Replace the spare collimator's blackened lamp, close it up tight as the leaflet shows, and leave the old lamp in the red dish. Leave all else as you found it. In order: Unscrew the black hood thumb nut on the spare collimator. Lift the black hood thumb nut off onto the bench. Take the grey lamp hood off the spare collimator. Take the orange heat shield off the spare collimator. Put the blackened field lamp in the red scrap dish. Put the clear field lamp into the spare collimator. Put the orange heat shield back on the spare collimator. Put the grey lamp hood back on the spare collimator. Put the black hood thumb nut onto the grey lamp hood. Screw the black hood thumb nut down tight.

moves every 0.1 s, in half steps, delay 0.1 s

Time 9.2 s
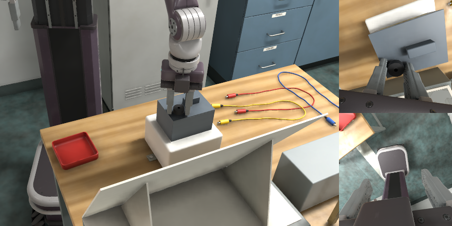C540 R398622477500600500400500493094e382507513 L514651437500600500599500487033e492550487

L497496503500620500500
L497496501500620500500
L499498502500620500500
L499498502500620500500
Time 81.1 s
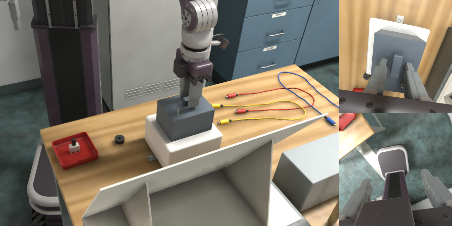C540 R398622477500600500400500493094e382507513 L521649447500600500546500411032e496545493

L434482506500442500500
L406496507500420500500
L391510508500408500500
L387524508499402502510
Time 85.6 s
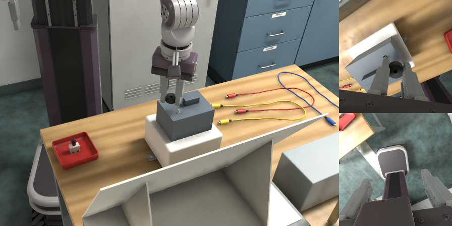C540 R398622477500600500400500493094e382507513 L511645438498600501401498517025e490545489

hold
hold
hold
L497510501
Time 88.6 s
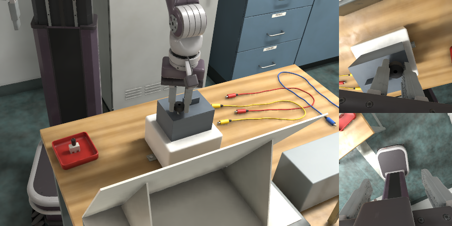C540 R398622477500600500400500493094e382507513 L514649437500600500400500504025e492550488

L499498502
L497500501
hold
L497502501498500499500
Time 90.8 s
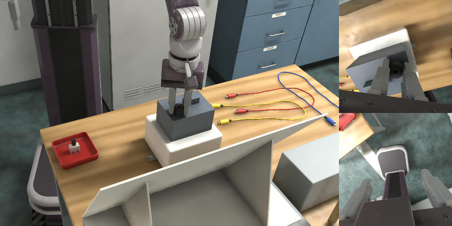C540 R398622477500600500400500493094e382507513 L514651437500600498400500504025e492550488

L499498502501600498500
L499498502503622497500
L499498502503624497500
L499498502501624496500
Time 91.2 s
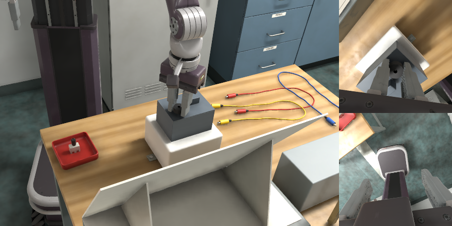C540 R398622477500600500400500493094e382507513 L514651437499600499418500557025e492551488

L499498502501624498500
L499498502501624496500
L499498502501624496500
L500498500501624498500
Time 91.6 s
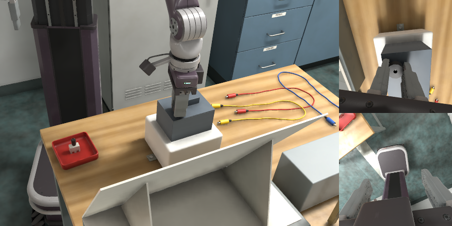C540 R398622477500600500400500493094e382507513 L514651437499600500493500600025e492551488

L500498500501624498500
L500498500501622498500
L500498500501624498500
L500498500501624498500
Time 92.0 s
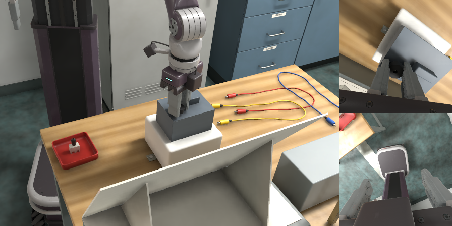C540 R398622477500600500400500493094e382507513 L514651437499600500573500568025e492551488

L500498500501624498500
L500498500501624498500
L500498500501624498500
L500498500499624497500
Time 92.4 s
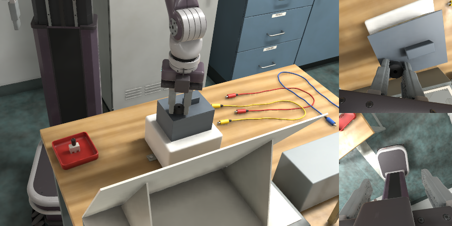C540 R398622477500600500400500493094e382507513 L514651437499600500599501485025e492551487

L500498500499624497500
L498498499501624498500
L498496499499624497500
L498496499498624499500
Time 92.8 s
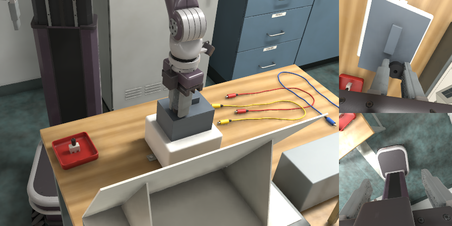C540 R398622477500600500400500493094e382507513 L515651437500600501550501413025e492551487

L497496501500620500500
L497496501498610499500
L497496501498592499500
L497496501500566500500
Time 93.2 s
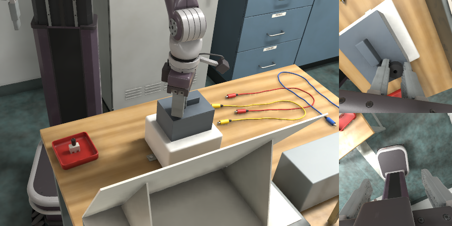C540 R398622477500600500400500493094e382507513 L515651437500600500468500405025e492551488

L497496501500542500510
L497496501498520499508
hold
L499498504500500500500
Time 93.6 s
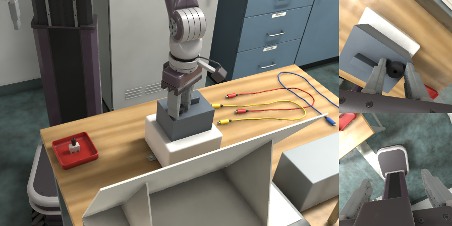C540 R398622477500600500400500493094e382507513 L514651437500600500437500422033e492551488

hold
hold
L497498501
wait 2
L497498501500450500500
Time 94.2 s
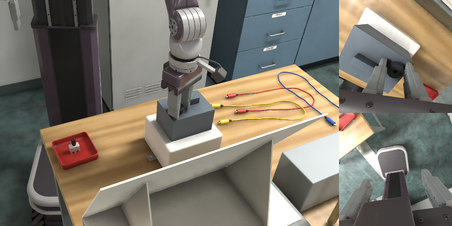C540 R398622477500600500400500493094e382507513 L515651437500600500437500422033e492551488

L499498502500400500500
L499498502500378500500
L499496504500378500500
L497496503500378500500
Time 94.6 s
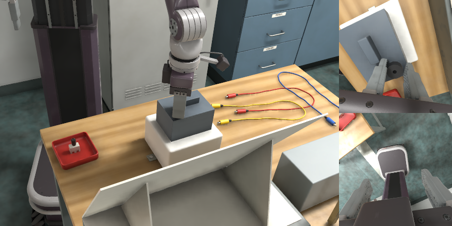C540 R398622477500600500400500493094e382507513 L515651437500600500500500400033e492551487

L497498501500376500500
L497498501500374500500
L497498501500376500500
L497496503500376500500
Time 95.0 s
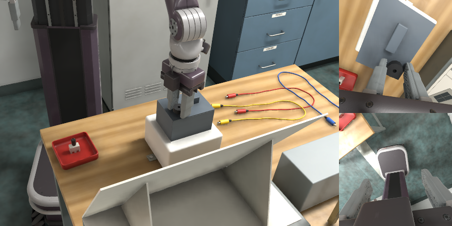C540 R398622477500600500400500493094e382507513 L515651437500600500578500438033e492551487

L497496503500378500500
L499498502498376499500
L499498502498376499500
L497496501500376500500
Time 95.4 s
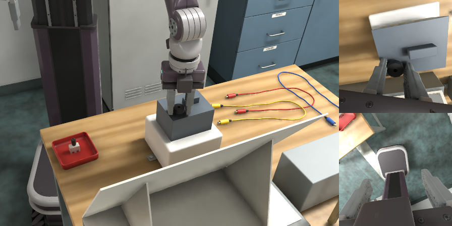C540 R398622477500600500400500493094e382507513 L515651437500600500598500522033e492551487

L497496501500376500500
L497498501500378500500
L497498503500378500500
L497498503498376499500
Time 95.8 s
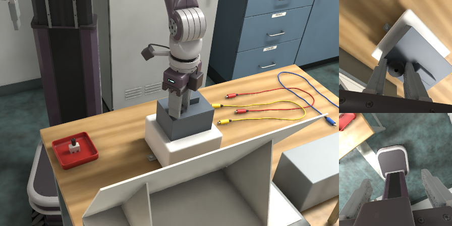C540 R398622477500600500400500493094e382507513 L515651437500600501545499590033e492551487

L499498502498374499500
L499496502498376499500
L497496501498378499500
L497498501498378499500
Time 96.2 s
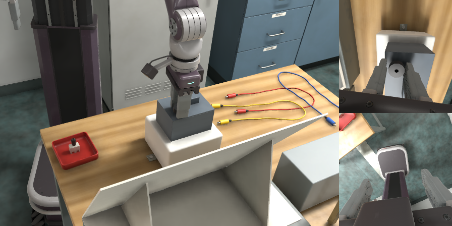C540 R398622477500600500400500493094e382507513 L515651437500600500457500590033e492551487

L497498501499380502500
L499496502499392502500
L499496502498408499500
L497498501499434497500
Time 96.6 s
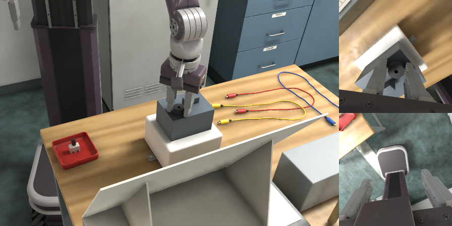C540 R398622477500600500400500493094e382507513 L515651437499600500405499531033e492551487

L497498503500458500467
L497496503500480500500
L499496502
hold
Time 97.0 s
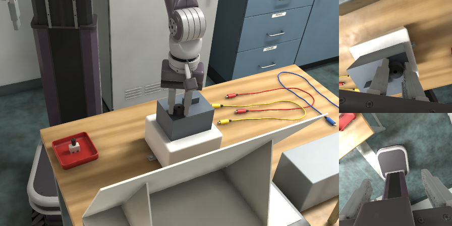C540 R398622477500600500400500493094e382507513 L514651437500600500400500504026e492551488

L499496502500508500500
L499496502500550500500
L499496502500596500500
L499496502500620500500
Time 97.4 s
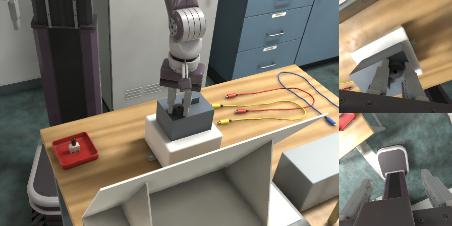C540 R398622477500600500400500493094e382507513 L514651437500600500404500527026e492551487

L499496502500624500500
L502496501501624498500
L502496501501624498500
L502496501500626500500
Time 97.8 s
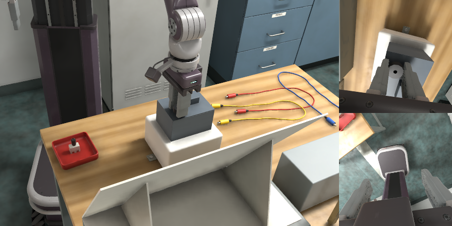C540 R398622477500600500400500493094e382507513 L514651437500600500460500592026e492551488

L503496499500626500500
L503496499501626498500
L503496499501626498500
L503496497501624498500
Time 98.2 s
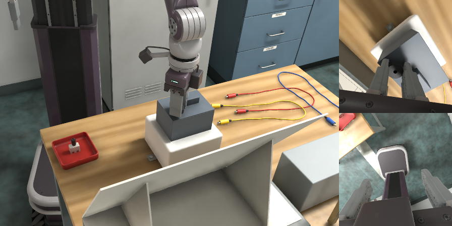C540 R398622477500600500400500493094e382507513 L514651438499600500546500589026e492551488

L503496497501626498500
L501496496499626497500
L501496496499626497500
L501496496498624499500
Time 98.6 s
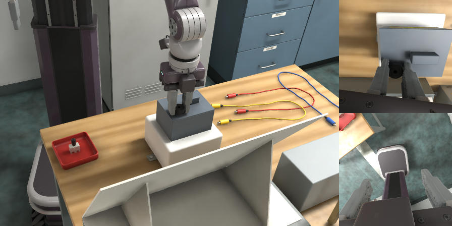C540 R398622477500600500400500493094e382507513 L514651438499600501598500519026e492551487

L499496496498624499500
L499496496498626499500
L499496496498626499500
L498496495498626499500
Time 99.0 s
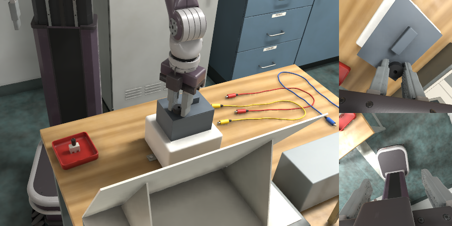C540 R398622477500600500400500493094e382507513 L515651438500600501577501436026e492551487

L497496497500626500500
L497496497500626500500
L497496497500624500500
L496494499500610500500
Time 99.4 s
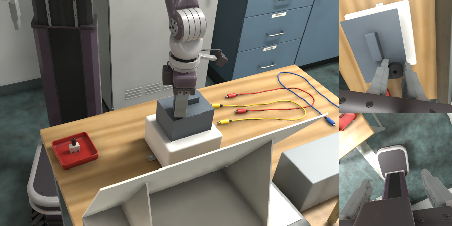C540 R398622477500600500400500493094e382507513 L515651437500600500496500400026e492551487

L496494499500592500500
L496494499500568500500
L496494501500544500510
L496494501498522499506
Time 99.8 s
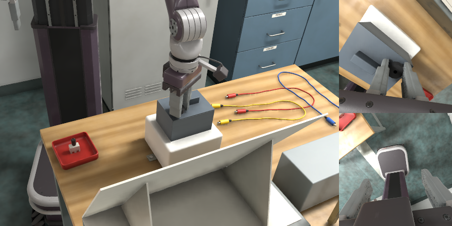C540 R398622477500600500400500493094e382507513 L515651437500600500441500419026e492551487

L497496501
hold
hold
hold
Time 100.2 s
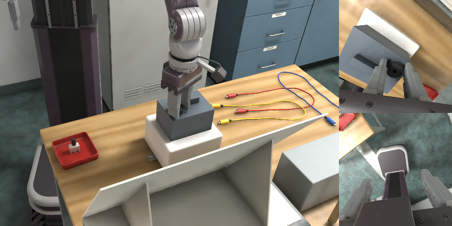C540 R398622477500600500400500493094e382507513 L515651437500600499437500423032e492551488

hold
L497496501500450500500
L497496501500400500500
L497498503500378500500
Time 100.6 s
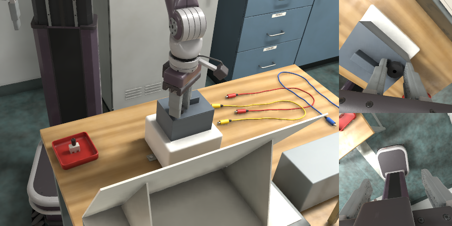C540 R398622477500600500400500493094e382507513 L515651437500600500456500410032e492551488

L497498503500376500500
L497498501500376500500
L499498502500376500500
L499498504500376500500
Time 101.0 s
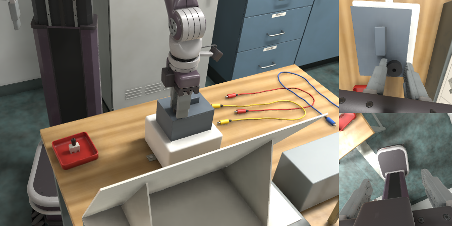C540 R398622477500600500400500493094e382507513 L515651437500600500543500410032e492551487

L497498503498376499500
L497498501498376499500
L497496501500376500500
L499496502500376500500
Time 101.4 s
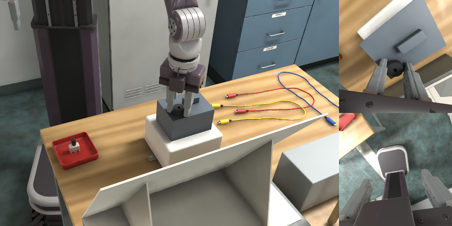C540 R398622477500600500400500493094e382507513 L515651437500600500597500478032e492551487

L497498503500378500500
L497498503497376501500
L497498501497376501500
L499496502500378500500
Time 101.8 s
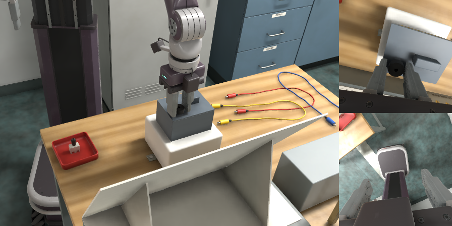C540 R398622477500600500400500493094e382507513 L514651437500600500579500562032e492551487

L499496502500376500500
L497498503498376499500
L497498503498376499500
L497498501500376500500
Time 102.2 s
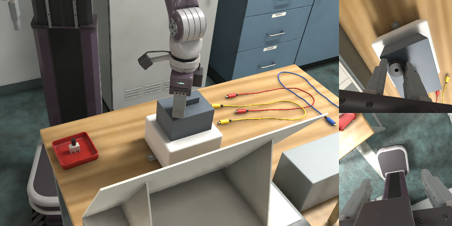C540 R398622477500600500400500493094e382507513 L514651437500600500501500600032e492551487

L499496502500376500500
L499498502498378499500
L497498501498380499500
L497498501498392499500
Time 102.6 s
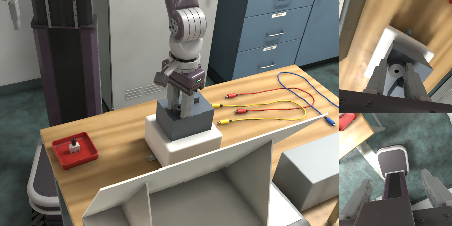C540 R398622477500600500400500493094e382507513 L515651437500600500423500563032e492551487

L497498503500408500500
L497498503500434500500
L497496501498458499468
L499496502498480499500
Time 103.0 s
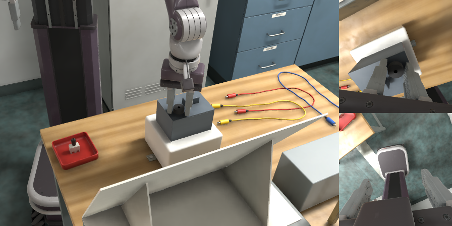C540 R398622477500600500400500493094e382507513 L514651437500600500400500509032e492551487

hold
hold
L499496502500508500500
L499496502500550500500
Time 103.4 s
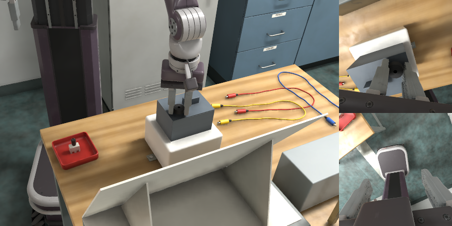C540 R398622477500600500400500493094e382507513 L514651437500600500400500504027e492551488

L499496502500596500500
L499496502500620500500
L501496503500626500500
L501496503501626498500
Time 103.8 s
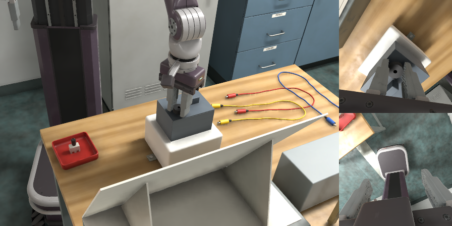C540 R398622477500600500400500493094e382507513 L514651437499600500424500565027e492551488

L502496501501626498500
L502496501501626498500
L503496499501624498500
L503496499501624498500
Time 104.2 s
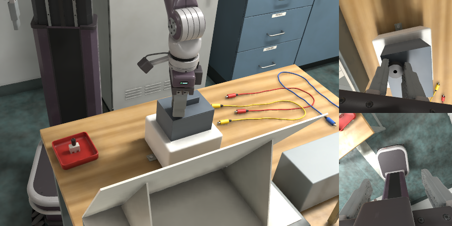C540 R398622477500600500400500493094e382507513 L514651437500600500504500600027e492551488

L503496499501626498500
L503496497501626498500
L503496497501624498500
L503496497501626498500
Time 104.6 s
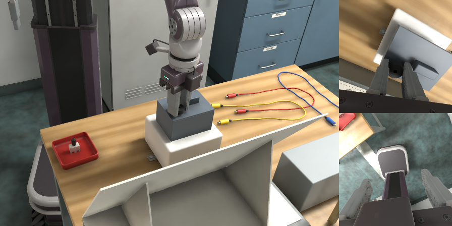C540 R398622477500600500400500493094e382507513 L514651438499600500580501560027e492551488

L501496496501626498500
L501496496499626497500
L499496496499628497500
L499496496498628499500
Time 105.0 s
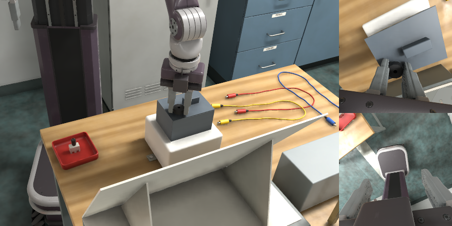C540 R398622477500600500400500493094e382507513 L515651438499600501597501475027e492551487

L499496496498626499500
L498496495498624499500
L497496497498624499500
L497496497498626499500
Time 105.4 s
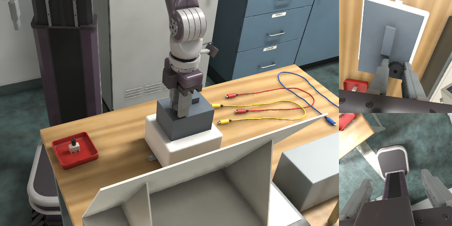C540 R398622477500600500400500493094e382507513 L515651438500600501541501409027e492551487

L497496497500624500500
L496496499500610500500
L496496499500592500500
L496496499500566500500
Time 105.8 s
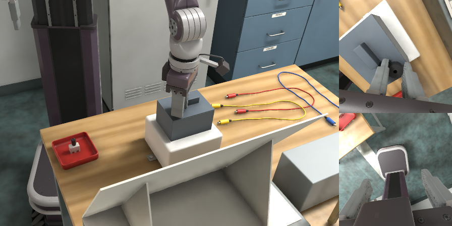C540 R398622477500600500400500493094e382507513 L515651437500600500460500408027e492551487

L496496501500542500510
L496496501500522500506
hold
hold
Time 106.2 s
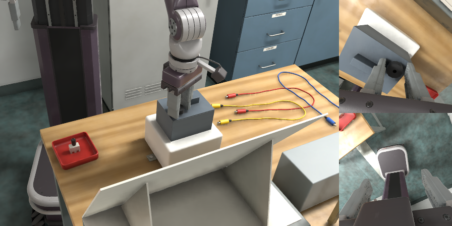C540 R398622477500600500400500493094e382507513 L515651437500600500437500422033e492551487

hold
hold
hold
L499496502500450500500
L499496502500400500500
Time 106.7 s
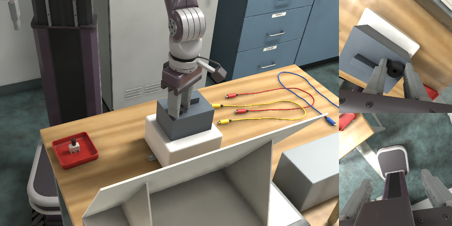C540 R398622477500600500400500493094e382507513 L515651437500600500439500421033e492551487

L497498501498378499500
L497498503498378499500
L497498503500378500500
L499496502500374500500
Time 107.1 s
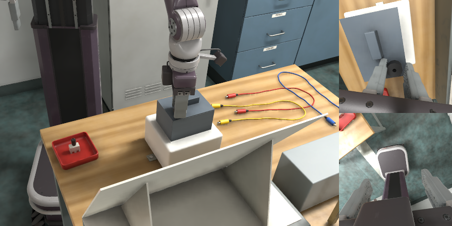C540 R398622477500600500400500493094e382507513 L515651437500600500521500402033e492551487

L497498501500376500500
L497498501498376499500
L497498503498376499500
L499496504500376500500
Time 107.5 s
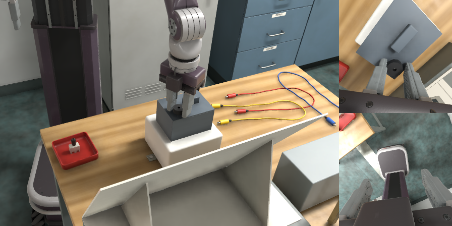C540 R398622477500600500400500493094e382507513 L515651437501600500590500456033e492551487

L499496502499376502500
L497498501497376501500
L497498503498376499500
L497498503500376500500
